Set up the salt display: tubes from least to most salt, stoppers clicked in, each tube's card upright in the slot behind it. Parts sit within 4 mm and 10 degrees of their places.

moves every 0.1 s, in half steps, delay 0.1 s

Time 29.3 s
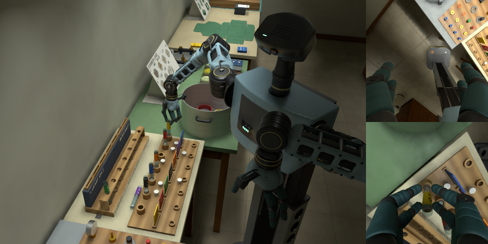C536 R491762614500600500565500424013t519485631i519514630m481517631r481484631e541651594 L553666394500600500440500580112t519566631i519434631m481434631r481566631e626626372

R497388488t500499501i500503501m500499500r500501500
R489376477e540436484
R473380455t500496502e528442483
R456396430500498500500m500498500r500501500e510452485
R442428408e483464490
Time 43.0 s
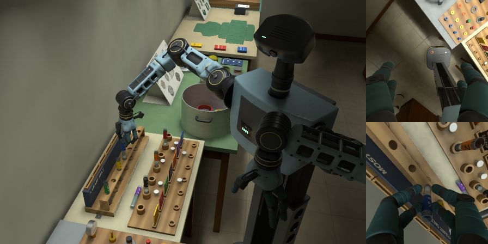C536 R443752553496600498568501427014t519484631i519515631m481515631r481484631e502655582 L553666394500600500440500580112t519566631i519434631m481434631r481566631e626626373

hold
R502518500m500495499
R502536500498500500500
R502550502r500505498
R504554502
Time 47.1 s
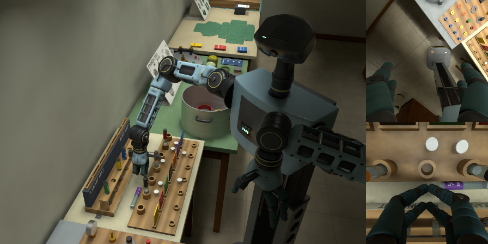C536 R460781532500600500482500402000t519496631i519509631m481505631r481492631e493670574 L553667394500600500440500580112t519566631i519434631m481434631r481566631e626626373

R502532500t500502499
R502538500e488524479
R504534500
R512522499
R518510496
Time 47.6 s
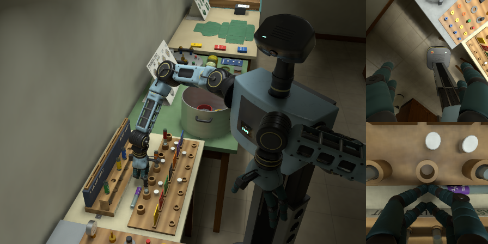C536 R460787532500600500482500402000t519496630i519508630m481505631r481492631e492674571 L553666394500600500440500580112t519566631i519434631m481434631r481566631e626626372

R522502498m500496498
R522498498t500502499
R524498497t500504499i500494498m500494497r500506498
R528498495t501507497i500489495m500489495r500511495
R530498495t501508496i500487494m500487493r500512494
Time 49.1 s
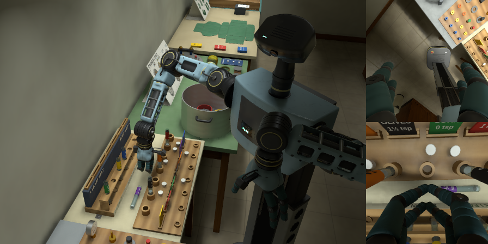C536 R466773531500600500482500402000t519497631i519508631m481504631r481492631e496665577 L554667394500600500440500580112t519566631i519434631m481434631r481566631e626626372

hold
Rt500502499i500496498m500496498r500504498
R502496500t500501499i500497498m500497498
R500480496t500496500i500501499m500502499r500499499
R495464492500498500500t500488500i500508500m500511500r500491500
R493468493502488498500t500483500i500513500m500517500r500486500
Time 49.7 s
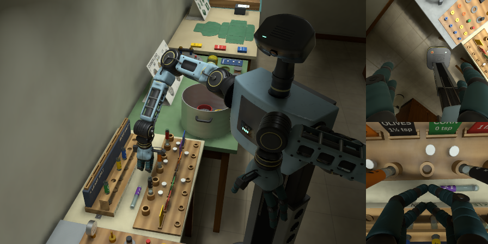C536 R465771531500600500482500402002t519492631i519510630m481507630r481490630e496663578 L553666394500600500440500580112t519566631i519434631m481434631r481566631e626626372

R493482493504474496500t500485500i500513501m500516501
R495494494504464496500i500508500m500510500
R495500494504458496500t500497500
R497502494503456494500
R498504496505454493500t500501500r500500501
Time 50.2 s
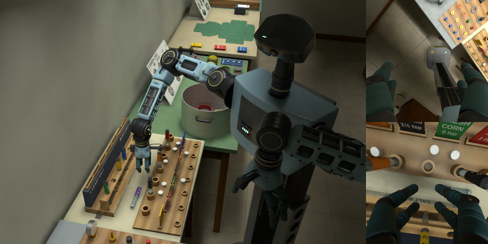C536 R464769529503600502506502400028t519478631i519522631m481522631r481478631e495664577 L553667394500600500440500580112t519566631i519434631m481434631r481566631e626626372

R498506496505454493500
R498506496506454495500i500499500r500501500
R497508494506456495500m500499500
R497508492504456496500
R495510494503456494500
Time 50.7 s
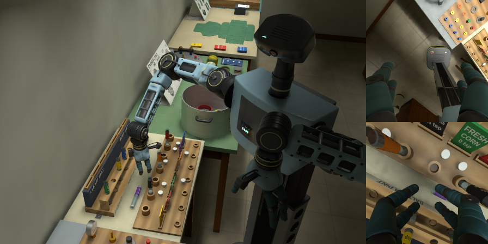C536 R463770529506600507536505407027t519479631i519521631m481522631r481479631e493667575 L553666394500600500440500580112t519566631i519434631m481434631r481566631e626626372

R495512492503454494500
R495512492506454495500
R495514492506456495500
R495514492506456495500
R495514492505456493500
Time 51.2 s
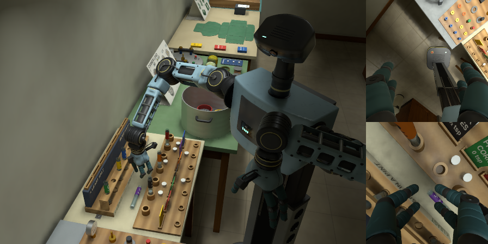C536 R461774527507599513567505426026t519479631i519521631m481521631r481479631e491672570 L553666394500600500440500580112t519566631i519434631m481434631r481566631e626626372

R495514492503454494500
R495514492504454496500
R495514492504456496500e488510481
R495514492506456495500
R495514494506456495500
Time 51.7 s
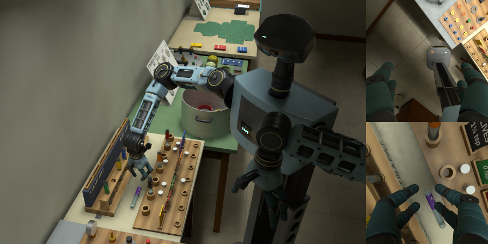C536 R460777526506598518587503451026t519479631i519521631m481521631r481479631e488675567 L553667394500600500440500580112t519566631i519434631m481434631r481566631e626626372

R495512494505454493500
R498510496503454494500
R500512496504456496500
R498524496504470498500
R498536496
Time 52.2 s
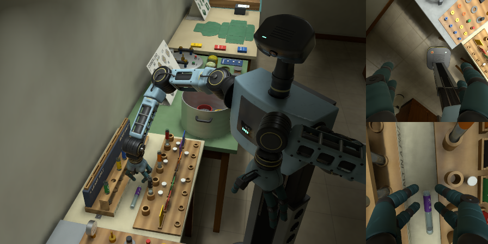C536 R459780525504597523598501481026t519479631i519521631m481521631r481479631e487678563 L553666394500600500440500580112t519566631i519434631m481434631r481566631e626626373

R500530496
R502518498
hold
R502500502
hold
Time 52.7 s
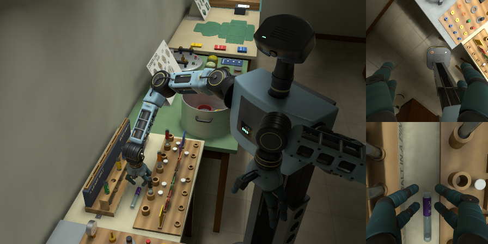C536 R458784524504597524599500483026t519479631i519521631m481521631r481479631e486680561 L553667394500600500440500580112t519566631i519434631m481434631r481566631e626626373

hold
hold
R500512500
R500526500500500498500
R502534500
R502532500
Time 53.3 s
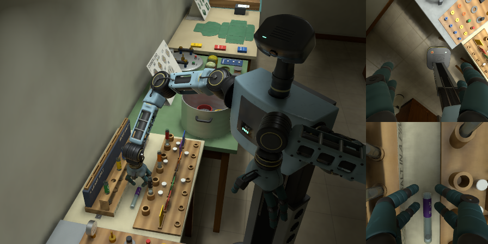C536 R458786524504597524599500483026t519479631i519521631m481521631r481479631e486681560 L554667394500600500440500580112t519566631i519434631m481434631r481566631e626626372

R502528500
R502526502
hold
R502508502
hold
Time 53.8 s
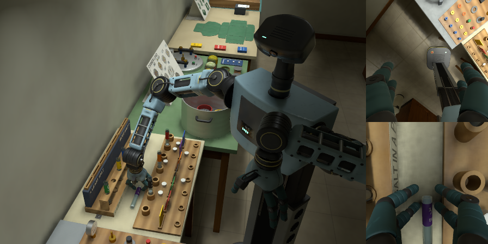C536 R458792524505597524599499483026t519479631i519521631m481521631r481479631e486685557 L553667394500600500440500580112t519566631i519434631m481434631r481566631e626626373

Rt500505500i500496500m500496500r500504500
hold
Rt500505500i500496500m500496500r500504500
Rt500502499i500497499m500497499r500503499
Rt500505499i500492498m500492498r500508498
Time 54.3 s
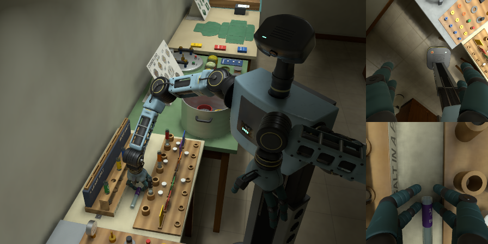C536 R458793524505597524599499483017t519484631i519517631m481518631r481483631e486685557 L553667394500600500440500580112t519566631i519434631m481434631r481566631e626626373

Rt500501500i500498500m500498500r500502500
Rt500503499i500495498m500494498r500506498
Rt500498501i500502502m500500501r500500501
R502498500
R502486500i500503502m500499501
R502472500r500501500
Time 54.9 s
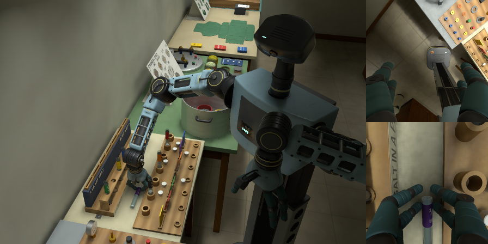C536 R458792524505597524599500483014t519485631i519515631m481517631r481483631e486685557 L554667394500600500440500580112t519566631i519434631m481434631r481566631e626626372

R502460500i500501500r500502500
R502456498
R500452496m500498499
R499450492r500502499
R499448490
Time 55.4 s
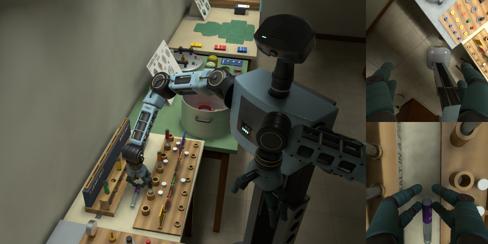C536 R458784524504597523599500483015t519484631i519516631m481517632r481483632e486680561 L554667394500600500440500580112t519566631i519434631m481434631r481566631e626626373

R500446486m500498499
R500444486r500502499
R500444486
R498444486m500498499
R498444486r500503499
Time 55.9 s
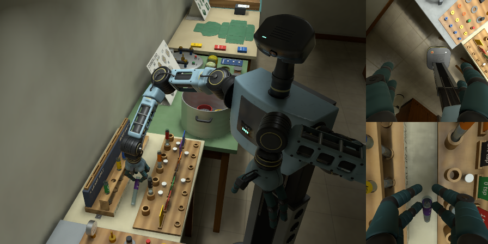C536 R458773521504597523599500483015t519484631i519516631m481516631r481484631e486676564 L553667394500600500440500580112t519566631i519434631m481434631r481566631e626626372

R500444486498500500500
R500444486
R500446486m500498499
R501452488
R501466490
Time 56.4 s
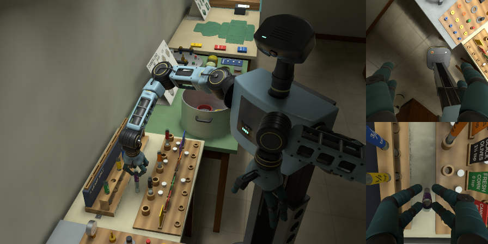C536 R457761518504597522599500483015t519484631i519516631m481516631r481484631e487672566 L553667394500600500440500580112t519566631i519434631m481434631r481566631e626626372

Rm500497499
hold
hold
hold
hold
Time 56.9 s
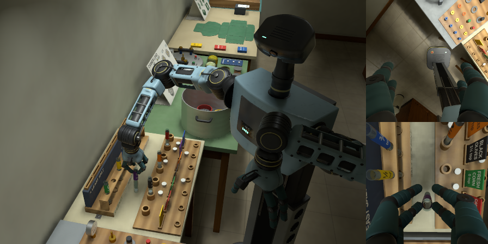C536 R457758517504597523599500483015t519484631i519516631m481516631r481484631e487672566 L553667394500600500440500580112t519566631i519434631m481434631r481566631e626626372

hold
R502478502m500497500
R500454500500498500500
R486432500502494500500
R470422499502486500500
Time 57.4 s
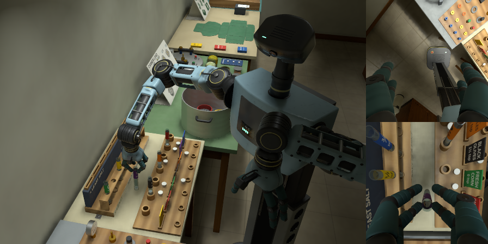C536 R457754517504597523599500484015t519484631i519516631m481516631r481484631e487670567 L553667394500600500440500580112t519566631i519434631m481434631r481566631e626626372

R448426500504474502500m500498499
R430434500506464501500
R415442499508458501500
R411450498508454503500e478498468
R419468499506458503500e478496468
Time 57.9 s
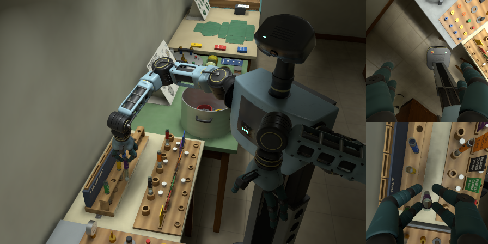C536 R443740517498596526600500505015t519484631i519516631m481516631r481484631e485668564 L553667394500600500440500580112t519566631i519434631m481434631r481566631e626626372

R431492497506462503500
R454520499
R474540499502486502500
R490538501
R498524502
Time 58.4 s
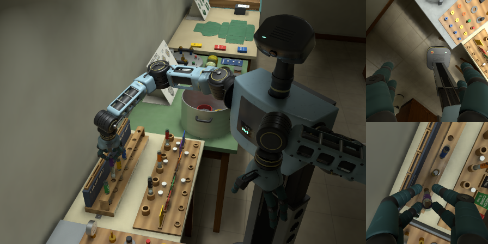C536 R431741516492596528597500526015t519484631i519516631m481516631r481484631e482670559 L553666394500600500440500580112t519566631i519434631m481434631r481566631e626626373

R502510500
R504504500
hold
hold
hold
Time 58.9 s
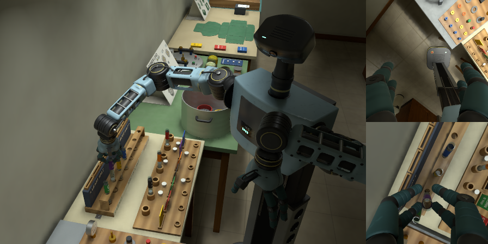C536 R431744516492596528596501526015t519484631i519516631m481516631r481484631e482670559 L554666394500600500440500580112t519566631i519434631m481434631r481566631e626626373

hold
R502500504
R503502506
R503502508
R503502508
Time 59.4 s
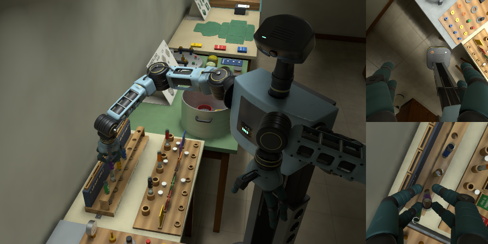C536 R431744517492596528597501526015t519484631i519516631m481516631r481484631e482670559 L553667394500600500440500580112t519566631i519434631m481434631r481566631e626626373

hold
hold
hold
hold
R502500502
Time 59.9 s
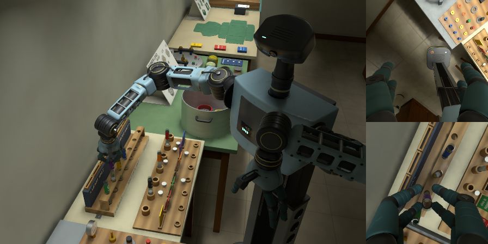C536 R431744518492596528597501526015t519484631i519516631m481516631r481484631e482670559 L553666394500600500440500580112t519566631i519434631m481434631r481566631e626626373

R502502504
R502508504
R502512502
R502510500
hold
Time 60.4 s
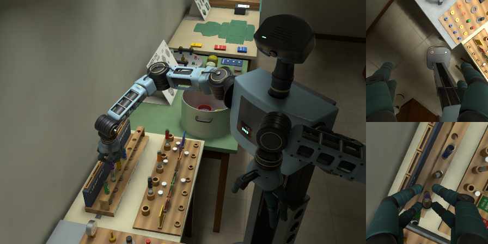C536 R431746518492596528597501526015t519484631i519516631m481516631r481484631e482671559 L553666394500600500440500580112t519566631i519434631m481434631r481566631e626626373

hold
hold
R504506496
R503514492
R503520490
